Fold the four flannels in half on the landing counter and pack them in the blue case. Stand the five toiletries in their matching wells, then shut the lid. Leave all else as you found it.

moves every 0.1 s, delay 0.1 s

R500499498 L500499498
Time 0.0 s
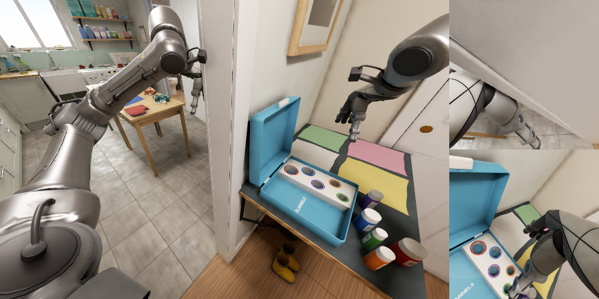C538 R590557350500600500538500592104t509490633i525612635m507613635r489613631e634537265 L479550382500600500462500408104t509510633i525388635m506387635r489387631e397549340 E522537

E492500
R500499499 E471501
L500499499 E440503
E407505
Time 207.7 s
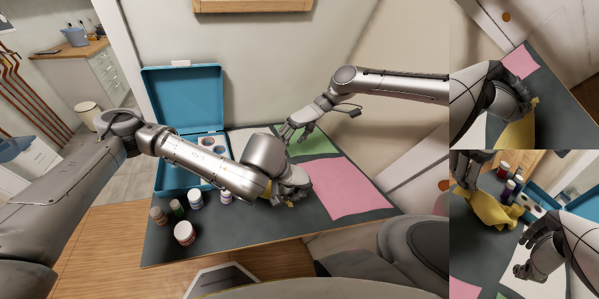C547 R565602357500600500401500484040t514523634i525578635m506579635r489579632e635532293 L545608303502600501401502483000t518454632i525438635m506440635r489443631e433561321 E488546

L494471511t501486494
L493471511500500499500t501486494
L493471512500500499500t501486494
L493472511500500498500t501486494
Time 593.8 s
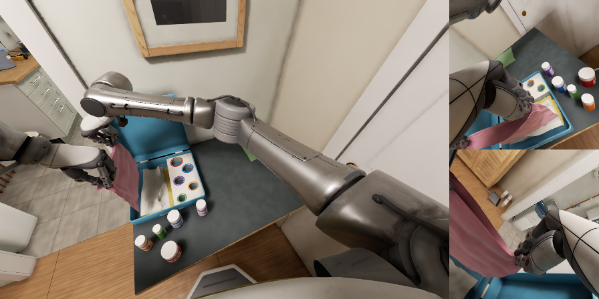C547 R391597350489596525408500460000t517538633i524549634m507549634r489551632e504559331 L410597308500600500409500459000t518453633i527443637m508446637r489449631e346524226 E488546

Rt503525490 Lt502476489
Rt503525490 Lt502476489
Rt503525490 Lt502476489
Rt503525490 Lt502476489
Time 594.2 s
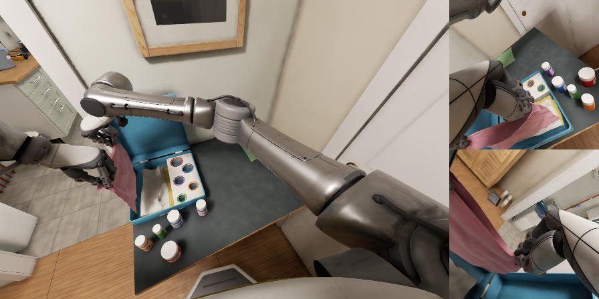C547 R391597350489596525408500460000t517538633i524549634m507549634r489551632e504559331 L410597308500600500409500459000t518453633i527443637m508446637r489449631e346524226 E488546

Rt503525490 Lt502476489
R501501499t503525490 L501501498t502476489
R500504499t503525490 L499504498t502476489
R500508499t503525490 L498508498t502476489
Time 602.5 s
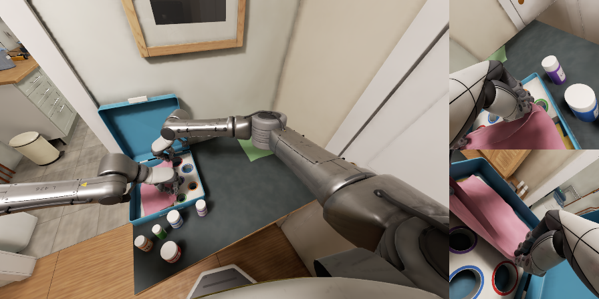C547 R429641367499598520409507460000t517538633i524549634m507549634r489551632e532574339 L446641324507600502409507460000t518453633i527443637m508446637r489449631e352562266 E488546

Rt503525489 L503503499501499499500t502476489e501503501
R502500499t503525489 Lt502476489e501502501
Rt503525490 Lt502476489
Rt502525490 Lt502476489
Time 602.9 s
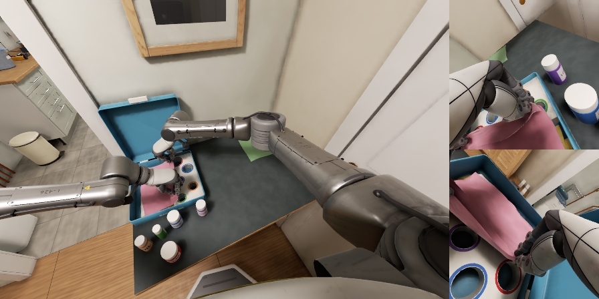C547 R429642367500598520409509460000t517538633i524549634m507549634r489551632e532574339 L447642325508600503409509459000t518453633i527443637m508446637r489449631e353565266 E488546

R501499499t502525490 Lt502476489
R499499498500500501500t502525490 L500499499500500501500t502476489
R497499497t502525490 L497499498500500502500t502476489
R495498497500500502500t503525490 L495499496499501502500t502476489
R493498496500500503500t503525490 L493499495499501503500t502476489
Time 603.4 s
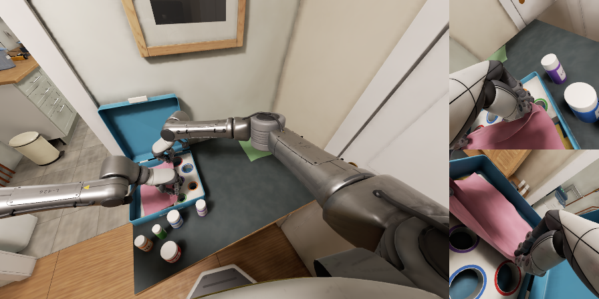C547 R428642367500598520409508460000t517538633i524549634m507549634r489551632e531575338 L446642324507600503409508459000t518453633i527443637m508446637r489449631e352564266 E488546

R491498494499500504500t503525490 L491498495499500504500t502476489
R489497493498500504500t503525490 L489497494498500504500t502476489
R488497493497500504500t503525490 L488497493498500504500t502476489
R488498493497500504500t503525490 L488498493498500505500t502476489
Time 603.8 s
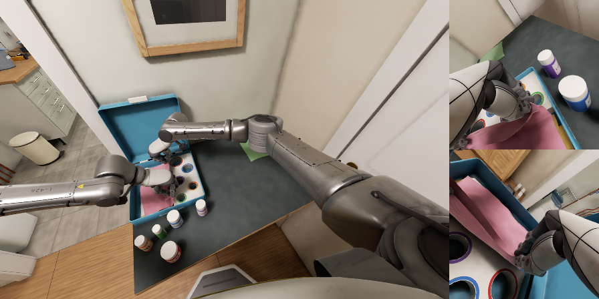C547 R424642365495598518409503460000t517538633i524549634m507549634r489551632e529576338 L441642322502600501408503460000t518453633i527443637m508446637r489449631e351560264 E488546

R489500493498500504500t503525490 L489501493498500505500t502476489
R489502493499500504500t503525490 L489502493498500504500t502476489
R489504494499500504500t503525490 L489503493498500504500t502476489
R489504494498500504500t503525490 L490504494498500504500t502476489
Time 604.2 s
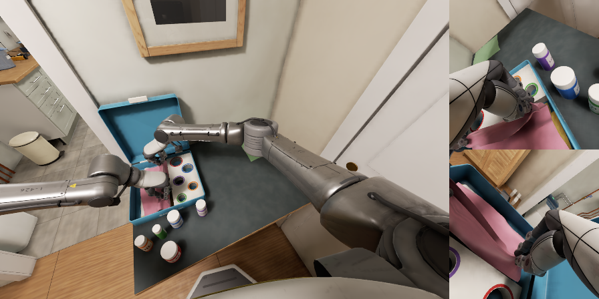C547 R418642362489598515409496460000t517538633i524549634m507549634r489551632e526579336 L435642320496600498408496460000t518453633i527443637m508446637r489449631e350557262 E488546

R490505494499500504500t503525490 L490506494499500503500t502476489
R491507494499500503500t503525490 L490508494499500503500t502476489
R492509494499500503500t503525490 L491509494499500503500t502476489
R492509494499500503500t503525490 L492510495499500503500t502476489
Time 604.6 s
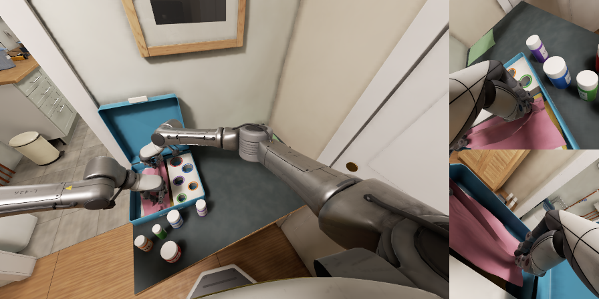C547 R412645360484598512409490460000t516538633i524549634m507549634r489551632e522582333 L430645317491600496409490460000t518453633i527443637m508446637r489449631e349556260 E488546

R492510495499500503500t503525490 L493510496498500504500t502476489
R493510495499500503500t503525490 L493510496t502476489
R495510496499500503500t503525490 L494510496499499503500t502476489
R497509496500500503500t503525490 L496510496499499503500t502476489
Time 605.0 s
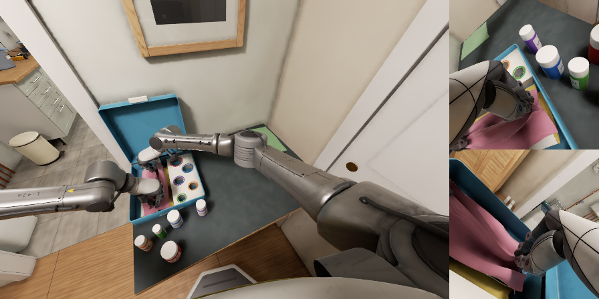C547 R408650358480597510409486460000t516538633i524549634m507549634r489551632e518587330 L426650316487599494409486461000t518453633i527443637m508446637r489449631e349557260 E488546

R498506496500500502500t503525490 L498507497t502476489
R499504498t503525490 L499505498500500501500t502476489
R500502498500500501500t503525490 L500502498500500501500t502476489
Rt503525490 Lt502476489
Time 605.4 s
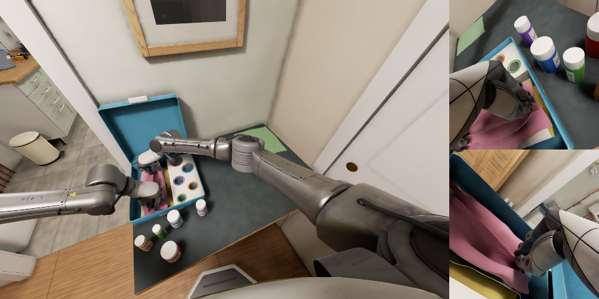C547 R406654357478597510410483460000t516538633i524549634m507549634r489551632e516589328 L424654315484599493410483460000t518453633i527443637m508446637r489449631e349559260 E488546

Rt503525490 L501499499t502476489
Rt503525490 Lt502476489
Rt503525490 Lt502476489
R501499499t503525490 Lt502476489
R500499499t503525490 L500499498t502476489
